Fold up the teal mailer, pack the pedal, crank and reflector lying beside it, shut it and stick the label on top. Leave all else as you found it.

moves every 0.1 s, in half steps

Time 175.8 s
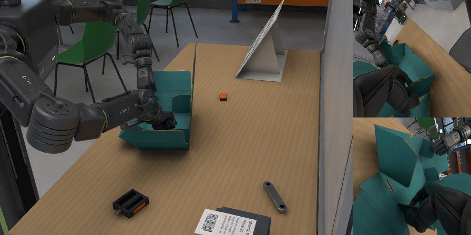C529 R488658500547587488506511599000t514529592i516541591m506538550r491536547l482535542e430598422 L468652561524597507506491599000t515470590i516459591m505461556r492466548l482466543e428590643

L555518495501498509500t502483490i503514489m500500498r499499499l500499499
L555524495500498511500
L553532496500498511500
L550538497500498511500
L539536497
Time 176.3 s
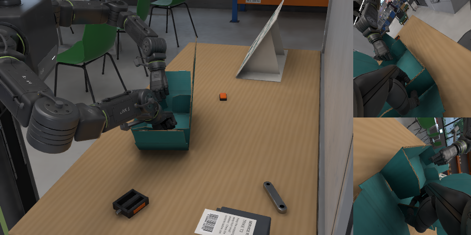C529 R488658500547587488506511599000t515530591i516541592m506538550r491536547l482535542e430598422 L479656560516598507506491599000t515471591i517459590m505461554r491465547l482465543e434592638

L524526498501500504500
L511514498
Li503513491r500499499
hold
hold
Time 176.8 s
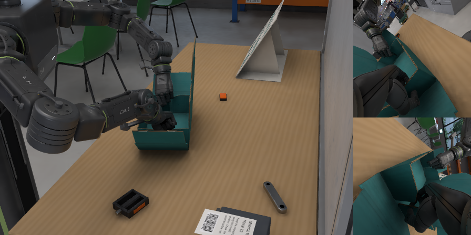C529 R487658500547587488506511599000t515530591i516541592m506538550r491536547l482535542e430598422 L481659559514599508506491599000t515471591i517459590m505461554r491464547l482465542e436594635

R501506498500500487500
R500506500500500472500
R498506499499498457500
R497506501498498452500i503489492
R497504501497498450500
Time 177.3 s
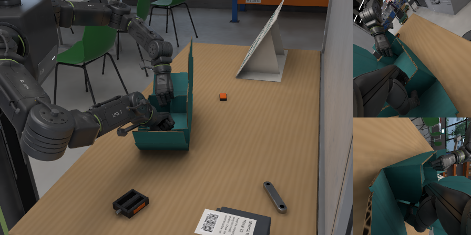C529 R488659500562578488506511599000t517530591i516541592m505539550r491536547l482535542e427602420 L482659559514599508506491599000t515471591i517459590m505461554r491464547l482465542e436594635

R498504499496498452500
R498506499499500463500
R498510499499500480500
hold
R499510497t501519485i503488491
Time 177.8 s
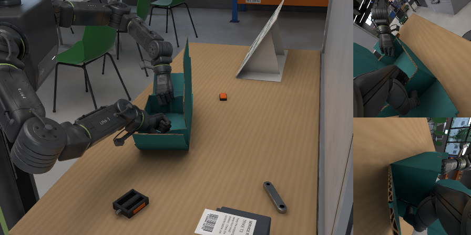C529 R488659501577563487508511599000t519531590i516541592m505539551r491536547l482535542e421609419 L482659559514599508506491599000t515471591i517459590m505461554r491464547l482465542e436594635

Lt502482489i503512492
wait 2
Lt501490495i502507496
L501502503t500501500i500501500m500500501
Li500499500m500500501
L501500503t500502500i500498501m500500501
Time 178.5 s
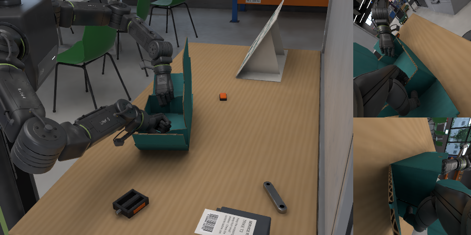C529 R488659501577563487508511599000t519531590i516541592m505539551r491536547l482535542e421609419 L482659560514599508506491599000t515472591i516459590m505460555r491464547l482465542e436594635

L499492502t500502500i500497501m500500499
L499480502t500503500m500500499e501484504
Rt500519486i503487490 L499462502t499507500i498489500m500500501r500501503l500501503
L501446504t499505500i498490500m500502505
L499424502t500501500m500501505r500501506l501502505
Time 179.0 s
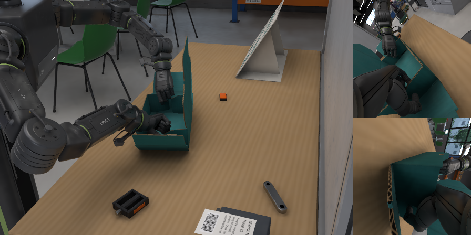C529 R488659501577563487508511599000t518531590i516541592m505539551r491536547l482535542e421609419 L482655560514599508506491599011t514479591i515449591m505461556r491465549l481466545e436591636

L499406502t500497500m500501503r500500504l500500503
L500392500t500496500m500500502r500500502l500500502
L499386504r500500502l500500501
L500394506l500500501
L498408510m500500501e495462509
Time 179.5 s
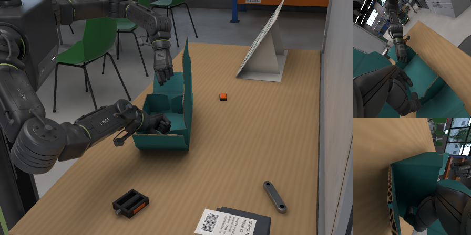C529 R488659501577563487508511599000t518531590i516541592m505539551r491536547l482535542e421609419 L482635561515599508506491599008t514475591i515446591m505462560r491466554l481466548e435583639

L499438508r500500501l501500501e495470507
hold
L499486502m500501501
Lr500501501l500501501
hold
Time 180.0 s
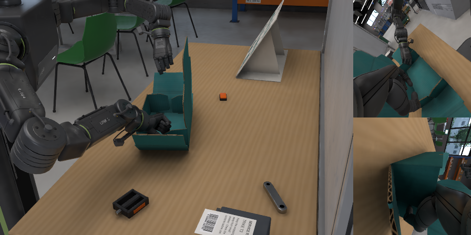C529 R488659501577563487508511599000t518531590i516541592m505539551r491536547l482535542e421609419 L482627562514599508506491599007t514475591i515446591m505463561r492466555l482467550e434580640

Rt499519487i503486489 Lm500500501
Li500500501
Lt500503503i499496505m500500504r500500501
Lt500512511i498485512m499498517r500502510l501501503
Lt500524513i500474512m498481535r499494531l501499522
Lt501528509i502472506m498454537r497465544l498480539
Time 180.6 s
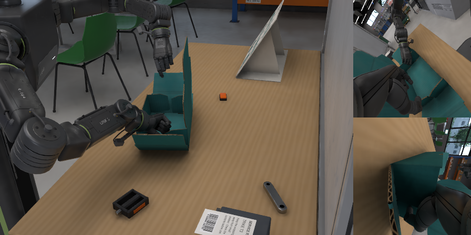C529 R488659501577563487508511599000t517531591i516541592m505539551r491536547l482535542e421609419 L482627562514599508506491599020t515482598i513435601m505463574r492468562l483469552e434580640

Lt499523502i503484501m499456524r498442533l493450533
Lt498512499i504492499m500468507l493450514
Lt498506499i503496500m500485500r501479500l496466496
Lr500493499l500487494
Ll501494497
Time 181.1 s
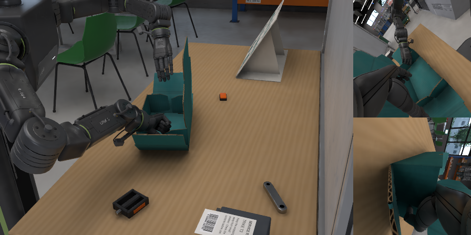C529 R488659501577563487508511599000t517531591i516541592m505539551r491536547l482535542e421609419 L482627562514599508506491599081t513510603i518411604m503411605r490413603l476416588e434580640

L500500506497498501500t500495501i500502501m500503500r500502500l501502501
L504502548485494505500i500505501m500505500
L510504595471488509500t500494501m500505500
L513506634461484513500i500504500m500505500r500504499
Rt498518487i503486488 L514510654455480513500t500491501i500502500m500502500
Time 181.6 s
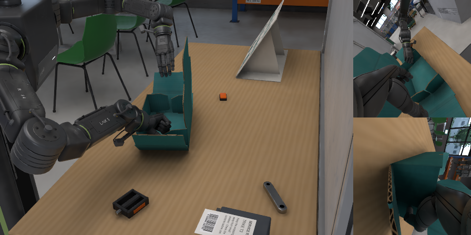C529 R488659501577563487508511599000t517531591i516541592m505539551r491536547l482535542e421609419 L483628573510599497502503600074t513504605i518417606m503417605r490416602l477417589e426582646

L514514659452480514500t500499500m500502500r500501500
L513524656448482513500r500500501
L513554639442486508500r500500501e455532518
L509580616437492503500r500501500
L506574577451494499500
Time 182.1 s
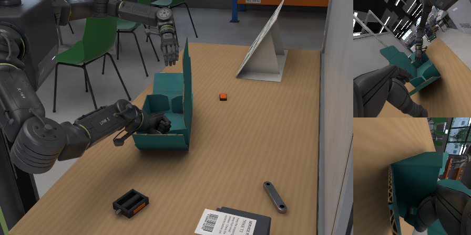C529 R488659501577563487508511599000t517530591i516541592m505539551r491536547l482535542e421609419 L485634600504592461490539592072t513503605i518419606m503419605r490418603l477418589e413588652

hold
L502520513
hold
hold
L499500497
hold
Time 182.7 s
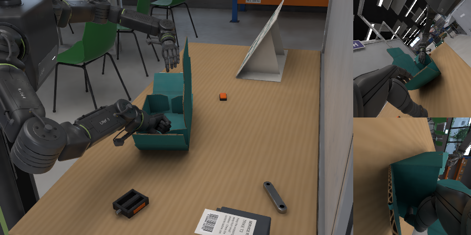C529 R488659501577563487508511599000t517530591i516541592m505539551r491536547l482535542e421609419 L486640605506587450489550586072t513503605i518419606m503419605r490418602l477418589e414592651

hold
hold
Ri503485487 L499498496
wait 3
L499518496496500499500
L500536494491500497500
L499548485488500498500
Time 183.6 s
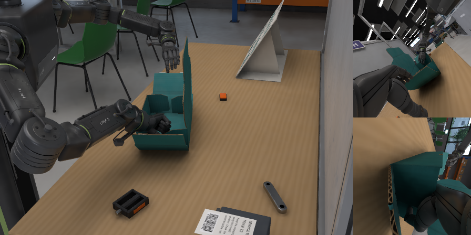C529 R488659501577563487508511599000t517530591i516541592m505539551r491536547l482535542e421609419 L486642605506586449489551585072t513503605i518419606m503419605r490418602l477418589e414593651

L498550476488500498500e508544484
L496546464490500498500e504546484
L494538457e499546485
L494512451496500499500e495532492
L494482447e490518498
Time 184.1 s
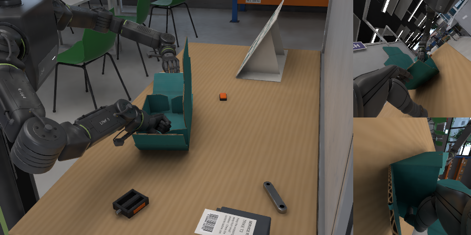C529 R488659501577563487508511599000t517530591i516541592m505539551r491536547l482535542e421609419 L486650598507582443490557582072t513503605i518419606m503419605r490418602l477418589e415601648

L495462443e489508502
Rt497518487 L494454440
L495454438498502499500
L494454436
L495460432498504499500
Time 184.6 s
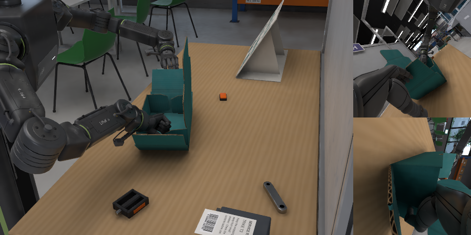C529 R488659501577563487508511599000t516530591i516541592m505539551r491536547l482535542e421609419 L485644588507582443491557582071t513503605i518419606m503419605r490418602l477418589e414602649

L494466430500506500500
L495474426500506500500
R503508499501500498500 L494480423500508500500
L495488421500510500500m501498500e533506480
L495498421500512500500m501497500
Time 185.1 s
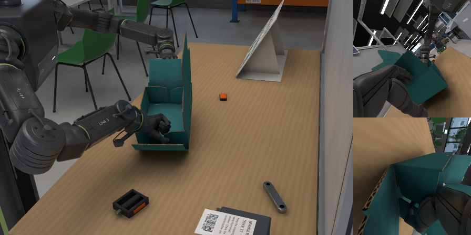C529 R488659500577563487508510599000t516529591i516542592m506538552r491536547l482535542e421609419 L484638573505582443494558582070t513503605i518419606m503421606r490418602l477418589e417602647

L496512424500512500500m501496500
R502508501 L497524427500512500500m501495500
L496540430502512501500m501494499
Rt502520487i504485487 L495556426504510499500
L492572429i502507501m502494498
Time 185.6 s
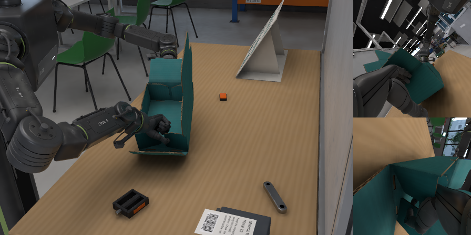C529 R488659500578562491505509599002t515527591i516542592m506541551r491536547l482535542e420608418 L484640563501579439499561579074t513503605i515411604m502421606r490418602l477418589e423607641

L490578435i502510502
R500500500500502500500 L500492500502500501500t500501500i503512502m503492498r500499500
R498500495 Li501501500
Li501498500
L499480515i500496500m499495500
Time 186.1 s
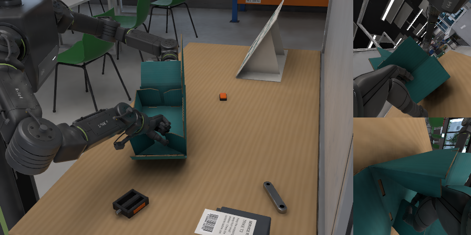C529 R488658499577563492504508600000t520530590i516542592m506538552r491536547l482535542e419607417 L485641561500578438499562578072t513504605i518422605m505416604r490418602l477418589e423609640

hold
Li499497500m499498500
Lm499499500
Lm499500501
Lm499501501
Lm499502501
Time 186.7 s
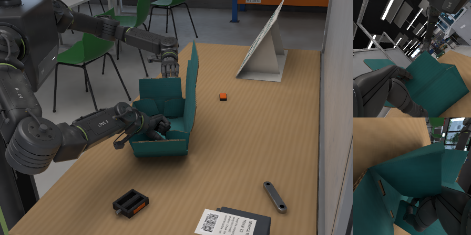C529 R488658499577563491505508600000t519530590i516542592m506538552r491536547l482535542e420607417 L485640562500579438499562579075t513504605i517418606m503415605r490418602l477418589e423608641

hold
Lm500502500
hold
R499504497498500499500
R496504492497502503500
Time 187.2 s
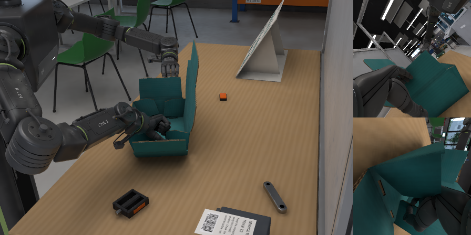C529 R488658499577563491505508600000t518530590i516542592m506538552r491536547l482535542e420607417 L485640562500579438499562579074t513504605i517418606m503417605r490418602l477418589e423608641

R495504485496502505500 L495498509503494499500e491486512
R492504480497498509500 L483494528506482500500
R492504476498496512500 L476494549509476499500
R493504474500492513500 L477500564509476499500
R494504475501492515500 L481508570506484500500
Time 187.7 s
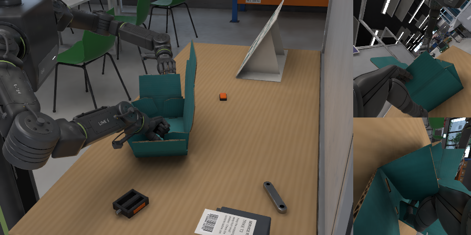C529 R487659496573567490503511599000t518530590i516541591m506538552r491536547l482535542e420603416 L482640568507581441491559580073t513504605i517418606m503418605r490417602l477418589e416604646

R496504475500492517500 L487518572504488501500
R499502478500494517500 L487524570504492501500
R500502483501496515500 L485530569502492501500
R501502485500500513500 L478524573504492501500
L468504582506490500500
